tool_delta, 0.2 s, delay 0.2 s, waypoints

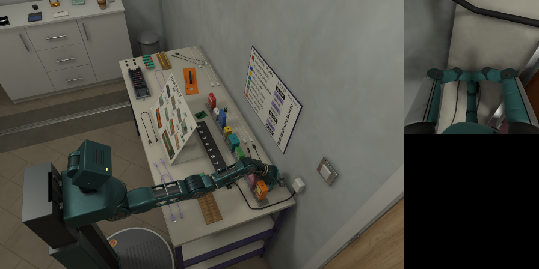R 374 1297 751, 37 93 3, -93 37 -8, 0, tips 0 -8 137, 8 4 136, -7 4 136. Base. Camera 1298, 1 77 64, 100 -1 0

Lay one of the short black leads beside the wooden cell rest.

R499503509502500499499t500505499i496498500m505497501 B500500500
